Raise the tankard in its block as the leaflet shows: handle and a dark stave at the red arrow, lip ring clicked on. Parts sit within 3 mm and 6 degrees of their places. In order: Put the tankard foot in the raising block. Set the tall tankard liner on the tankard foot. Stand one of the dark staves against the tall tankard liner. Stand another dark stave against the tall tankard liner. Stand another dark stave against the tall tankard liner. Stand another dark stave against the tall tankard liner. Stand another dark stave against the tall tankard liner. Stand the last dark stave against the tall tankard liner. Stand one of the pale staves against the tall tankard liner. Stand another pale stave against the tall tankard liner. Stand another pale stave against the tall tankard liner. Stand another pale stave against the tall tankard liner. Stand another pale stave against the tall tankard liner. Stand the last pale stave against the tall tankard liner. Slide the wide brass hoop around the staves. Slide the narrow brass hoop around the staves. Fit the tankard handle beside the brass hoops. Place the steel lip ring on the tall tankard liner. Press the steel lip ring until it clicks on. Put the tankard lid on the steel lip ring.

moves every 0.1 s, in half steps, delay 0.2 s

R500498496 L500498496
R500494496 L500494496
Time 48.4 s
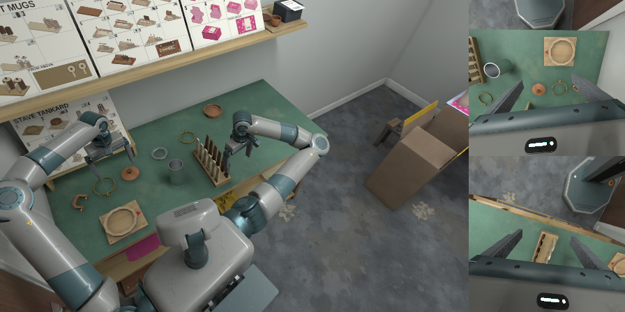C551 R514752443500600500428500431128e594713439 L388734415500600500427500431128e363660333

R500482498e498488502 L500484496e502488504
R500466498e498470502 L500466498e500472504
R500448498e496456502 L500450498e502456504
R500436496e490458509 L500436496e502450504
R500438496e492458508 L500438496e502450504
R500440496e492456506 L500440496e502450504
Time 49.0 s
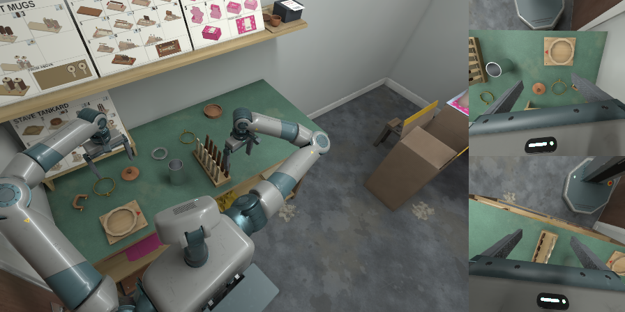C551 R514746443500600500427500431128e593707439 L388729415500600500427500431128e363653333

R500446496e496454504 L502446498e502452504
R500450496e498454502 L502450496e502454504
R500452496e498456502 L502452496e500456504
R500452496e498454502 L500452496e500454504
R500448496e498452502 L500448496e500452504
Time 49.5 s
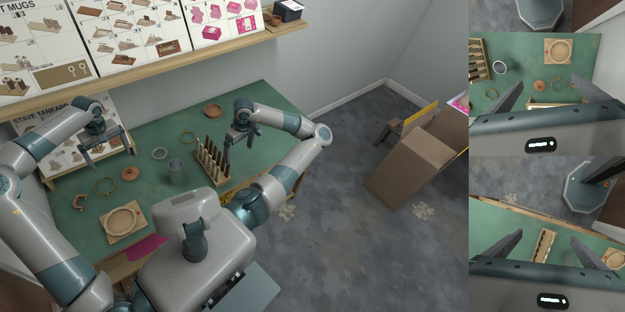C551 R514734443500600500427500431128e593697439 L388716415500600500427500431128e364642333

R500448498e498450502 L500448496e500452506
R500450498e502446498 L500452496e500452506
R500462498e506448496 L500464496e498460506
R500478496 L500478496
hold
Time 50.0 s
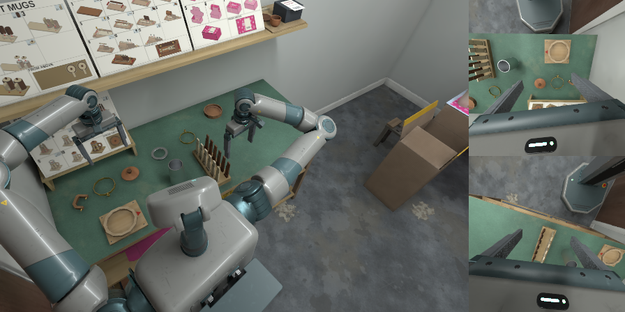C551 R514723443500600500427500431128e593685439 L388706415500600500427500431128e363631333

hold
hold
hold
hold
L500498496
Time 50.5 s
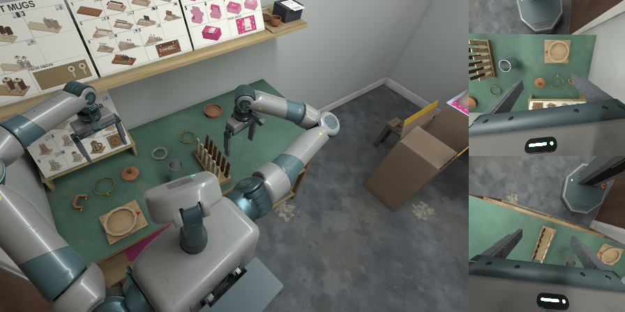C551 R514722443500600500427500431128e593683439 L388705415500600500427500431128e363630333

B501495497
B502487492
B503477487
B504467482
B505458476
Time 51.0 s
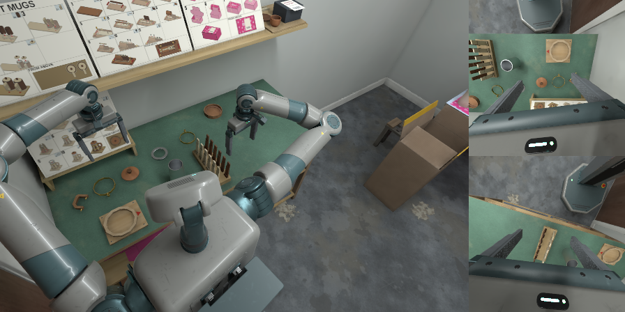C551 R519721445500600500426500433128e599683440 L392705420500600500426500433128e367630340

B506451471
B507446468
B507441466
B507438464
B507436463
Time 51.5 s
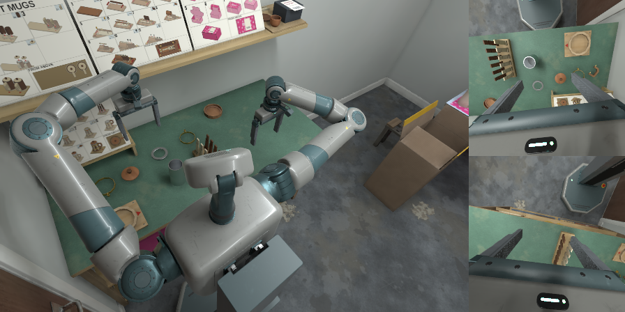C551 R550722462500600500420500440128e629683448 L422705449500600500420500441128e388630371

B507436463
B507438464
B507441466
B506446468
B505453472
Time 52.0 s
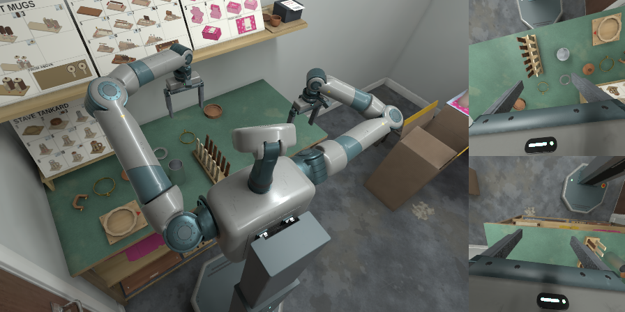C551 R592722477500600500413500451128e668683453 L463705481500600499413499451128e418630408

B505461477
B504469482
B503478487
B502488492
B502494496
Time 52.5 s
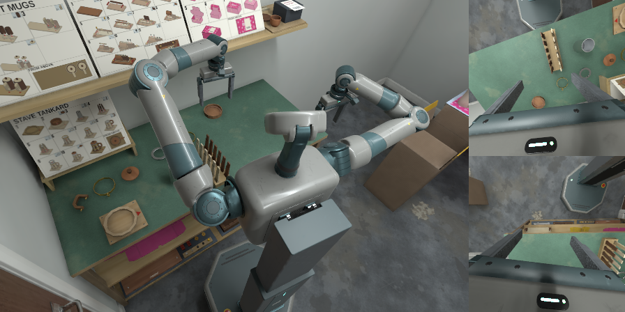C551 R618722483500600500409500458128e691684454 L489705497500600499409499458128e439630427

B505491494
L498498496 B510481488
B516470481
B520460475
B524452469
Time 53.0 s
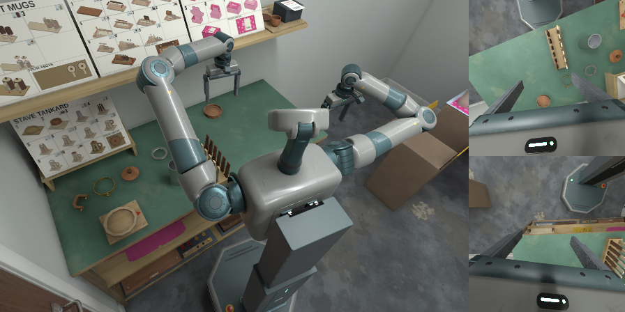C551 R625721485501600500408501462128e700683455 L498704504501600500408501462128e447630438

B527445465
B529441462
B530439460
B530438459
B530438460
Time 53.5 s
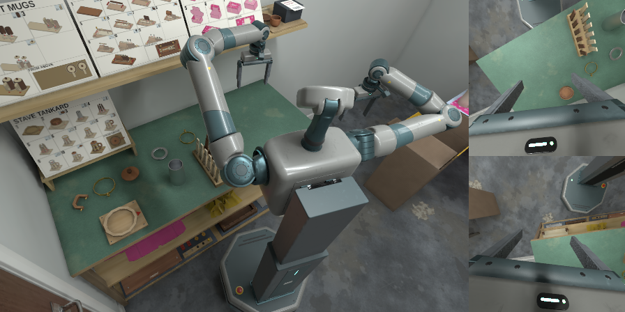C551 R663722500500600500404500473128e731683458 L539705535500600500404500474128e479630474

B529440462
B527445465
B524452468
B520461474
B515470480
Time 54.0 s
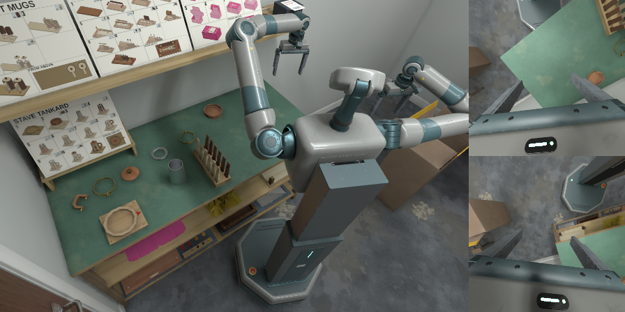C551 R702722509500600500401500486128e764683459 L584705560499600499401499486128e515630507

B510480487
B505490493
hold
hold
hold
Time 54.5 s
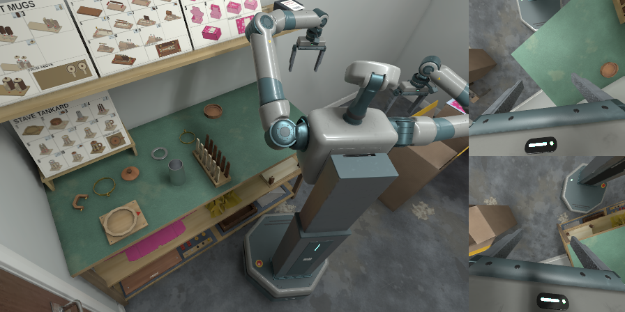C551 R715722510500600500400500491128e774684458 L598704566499600500400499491128e527630516

hold
hold
hold
hold
hold
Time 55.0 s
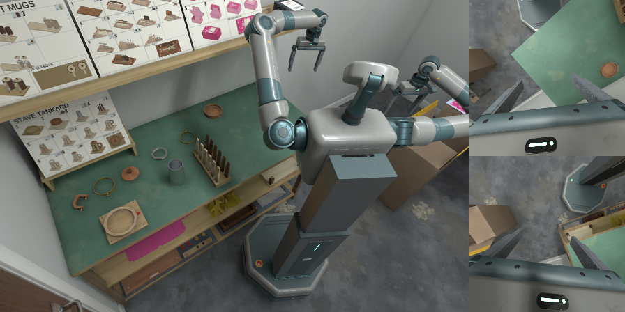C551 R715722510500600500400500491128e774683457 L598705566500600500400500491128e528630517

L484510495
L470528496
L444556497500498500500
L418580497500496500500
R498498498 L398598498500494500500e420546498
